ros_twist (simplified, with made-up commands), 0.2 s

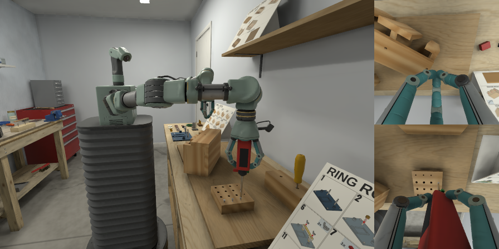R 510 -613 197, 2 0 -100, -49 -87 -1, 34, tips 0 -18 144, 25 14 144, -26 10 145. L 534 -92 264, 1 -2 -100, -47 88 -2, 0, tips 0 8 147, 6 -4 147, -6 -4 148. Base. Camera 221 -1138 462, 18 96 -22, 98 -18 -1

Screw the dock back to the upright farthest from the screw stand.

right_twist: {linear: {x: 0.001, y: -0.003, z: 0.108}, angular: {x: 0.00, y: 0.00, z: 0.00}}
right_gripper: {position: 0.019}
right_thumb: {thumb_x: 0.000, thumb_y: -0.004, thumb_z: 0.005}
right_index: {index_x: 0.000, index_y: 0.000, index_z: 0.000}
right_middle: {middle_x: 0.000, middle_y: 0.000, middle_z: 0.000}
left_twist: {linear: {x: 0.001, y: -0.003, z: -0.001}, angular: {x: 0.00, y: 0.00, z: 0.00}}
left_gripper: {position: 0.000}
left_thumb: {thumb_x: 0.000, thumb_y: -0.005, thumb_z: 0.000}
left_index: {index_x: 0.000, index_y: 0.000, index_z: 0.000}
left_middle: {middle_x: 0.005, middle_y: 0.004, middle_z: -0.001}
cmd_vel: {linear: {x: 0.000, y: 0.000}, angular: {z: 0.00}}
